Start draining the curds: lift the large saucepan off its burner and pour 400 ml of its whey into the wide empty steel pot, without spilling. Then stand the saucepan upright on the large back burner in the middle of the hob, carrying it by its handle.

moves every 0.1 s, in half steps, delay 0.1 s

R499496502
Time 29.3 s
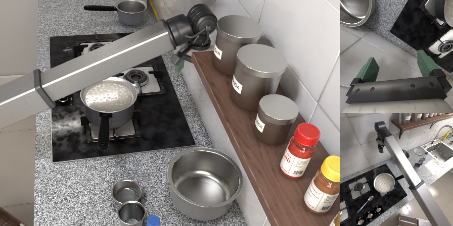C542 R535682490500600500416500554094e512641484

R496498502504502498500
R490496502509502495500
R479496501520506491500
R469496501531510484500
R458496497542516480500
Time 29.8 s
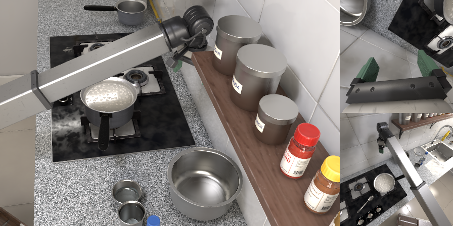C542 R532682490506599512418498557094e506642479

R451494497549518480500
R447494499552520483500
R446496497554520484500
R443496495554522487500
R441498494556522491500
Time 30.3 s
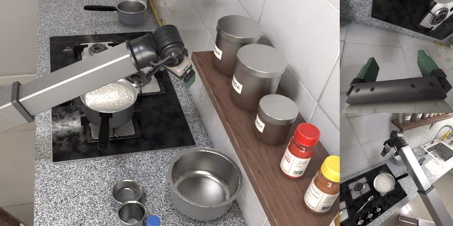C542 R519682489525582551427482566094e484650460

R440498495556522494500
R441498494554524497500
R438498494554524500500
R438500491554522503500
R438502491556520504500
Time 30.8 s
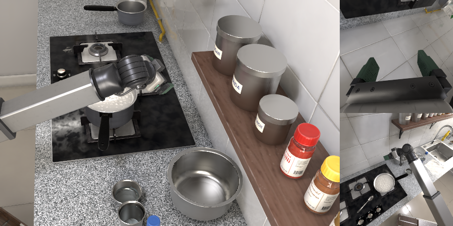C542 R505682487540551576440451564094e462665446

R439504490556520507500
R439504490554520510500
R439504490554520513500
R439506490554520513500
R440508488554518515500
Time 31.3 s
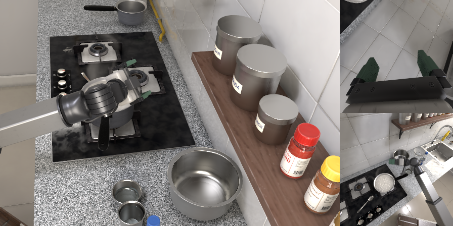C542 R490683484552516584456421542094e441683440

R443508488553516517500
R446510487553516520500
R446514487553516520500
R446514487554514523500
R449514487554514523500
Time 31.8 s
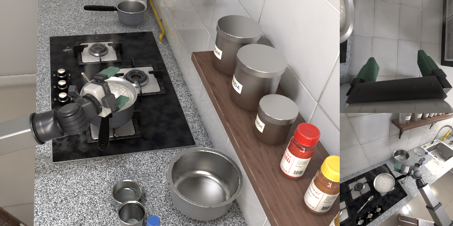C542 R476687480563488577475403505094e421699439

R452516487552512524500
R451520484551512526500
R451522484551512526500
R450528485550516527500
R452534487549518529500
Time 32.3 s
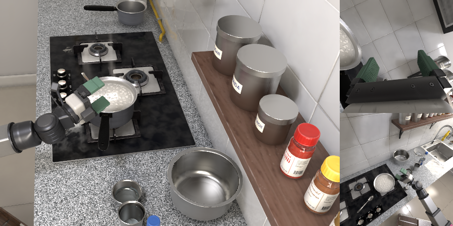C542 R464692476576472559495407463094e403711443

R451542484545520531500
R451552481541524533500
R455564479532532534500
R461576481522540533500
R475584483511542532500
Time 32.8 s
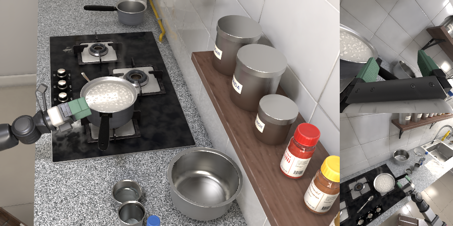C542 R453707471594480529505424435094e384720450

R490590487503542531500
R501580493499536527500
R504554495498526519500
R504530498498514512500
hold
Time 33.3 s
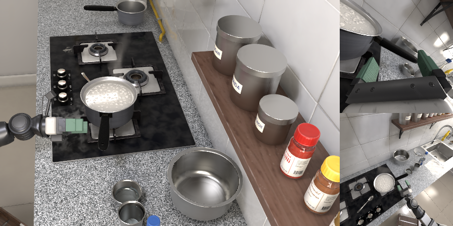C542 R452723468600499503501425433094e380727458

R500502500
hold
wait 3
R500496503
hold
R500496503
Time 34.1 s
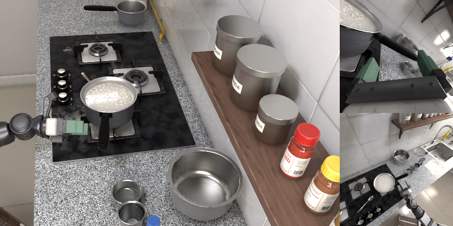C542 R452724468600500503502425433094e380727458

hold
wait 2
R510496500
R521496499
R542494498
R557494497500498500500
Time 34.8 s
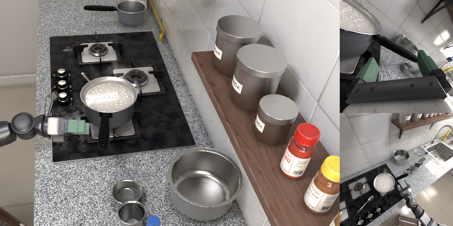C542 R454723468600500503502425433094e384726458

R564494500
R560496502
R554496503
R548498500
R537498502
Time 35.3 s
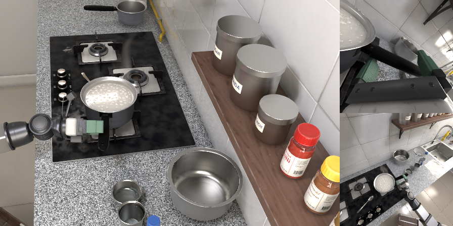C542 R469722468600500504502425433094e398725459

R526498503
R513498503
hold
hold
hold
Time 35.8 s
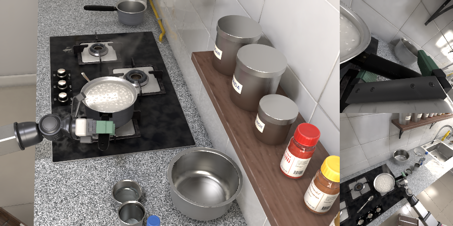C542 R474723468600500504502425433094e402725459

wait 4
R499498502500500500493
hold
R499498502500500500493
hold
R499496502500500500493
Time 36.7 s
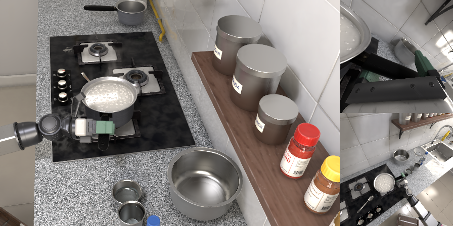C542 R474723468600500504502426433082e402725459

hold
R499498502500500500493
hold
R500496500500500500493
hold
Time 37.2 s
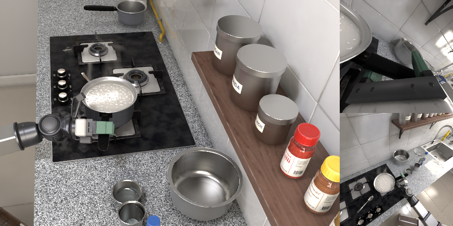C542 R474723468600500504502424435066e402726459

R500492500504500501493
hold
R499490502508500499500
R499486502
R499478502508500499493
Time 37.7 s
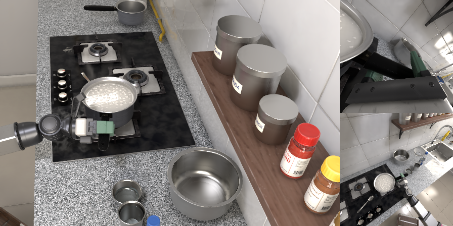C542 R474723468600500504503423436064e402725459

R500466500
R498456499
R497448500518500499500
R499438502
R499440502
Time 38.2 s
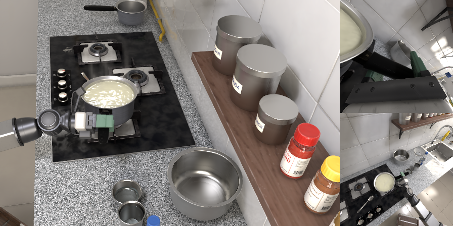C542 R474714468600500504502419442063e402718459

R499452502
R499468502
R499478502
hold
hold
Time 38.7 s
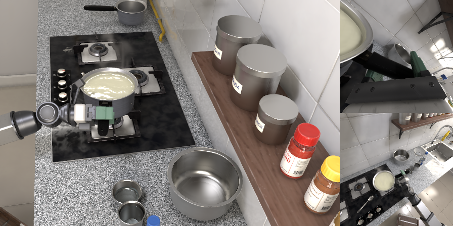C542 R474709468600499504502419441063e402713459

hold
hold
hold
hold
hold
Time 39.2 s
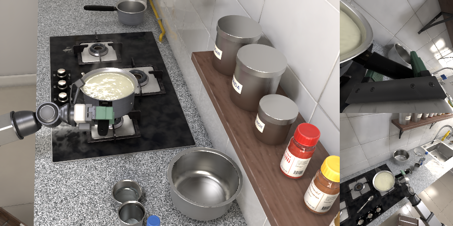C542 R474709468600499504502419441063e402714459

hold
hold
hold
hold
hold
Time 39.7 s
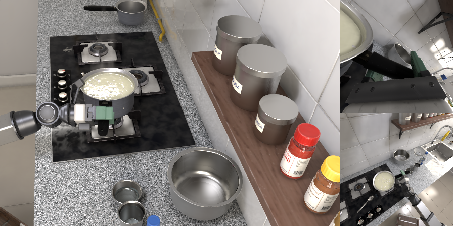C542 R474709468600499504502419441063e402714459

hold
hold
hold
hold
hold
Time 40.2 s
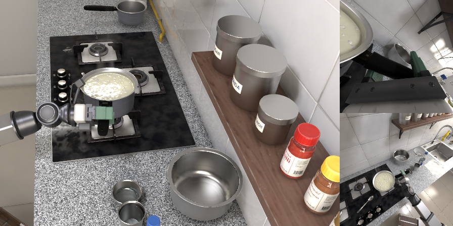C542 R474709468600499504502419441063e402714459

hold
hold
hold
hold
hold
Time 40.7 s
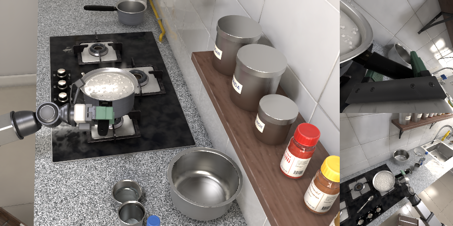C542 R474709468600499504502419441063e402714459

hold
R498488496523502500500
R500484490
R502480478523506500500
R504476470526508500500
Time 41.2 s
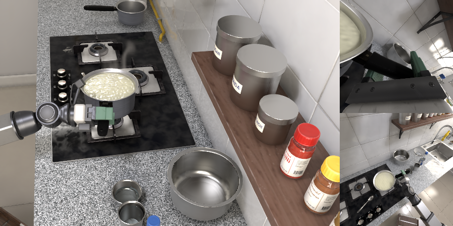C542 R475708466600499502501419441063e402713458

R507472457531512499500
R510470446530514501500
R512466430531518499500
R513464423527520499500
R515464417527522499500
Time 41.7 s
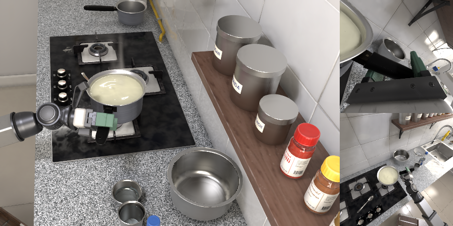C542 R478703451599499488491422438063e406708452

R516468413524524499500
R517474411522526498500
R516478410521526496500
R517484411521526496500
R518490414522526495500
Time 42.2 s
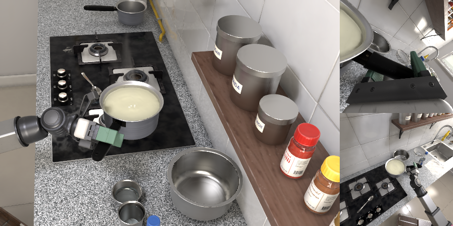C542 R482699429594500465478422441063e413704442

R518492417522526492500
R518492420520524491500
R520494418520524491500
R520494421520524491500
R521494427520524491500
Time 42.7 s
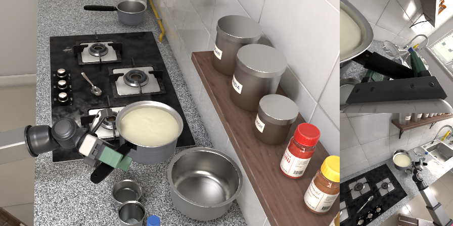C542 R488700408583501444466422448063e423704433

R520492434519522489500
R518492443518520487500
R515492450518516487500
R512492463518512487500
R507490472517510485500
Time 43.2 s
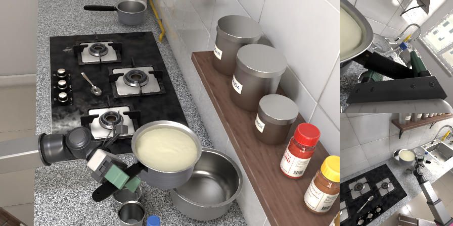C542 R493700394572503431459421454063e433704426

R504488483
R503488490517504483500
hold
R497490500518500478500
hold
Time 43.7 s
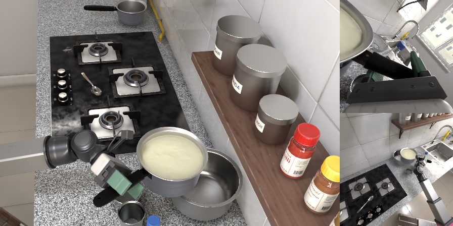C542 R494700391569502428456422456063e435704425

R497490500519500477500
R499488502518500478500
R499488502518500478500
R499488502516500480500
R499490502
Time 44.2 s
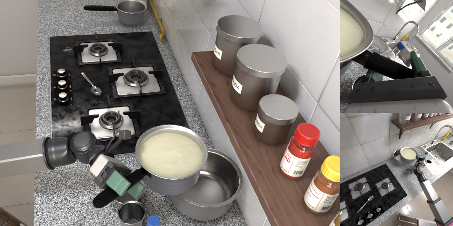C542 R494700391569500428453424455063e435705425

R499490502518500481500
R497490503
hold
hold
hold
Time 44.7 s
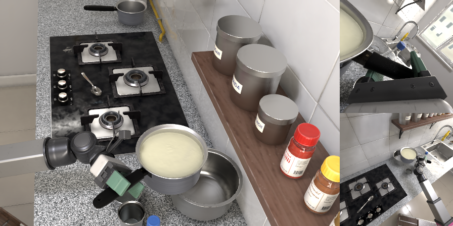C542 R494700391569500428452425454063e435705425

hold
R497488500
hold
hold
hold
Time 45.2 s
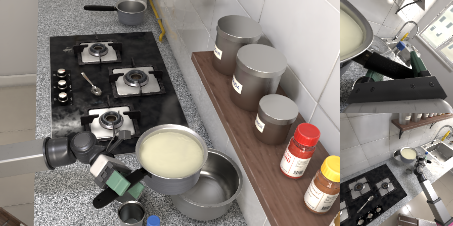C542 R494700391569500428452425454063e435705425

hold
hold
hold
hold
hold
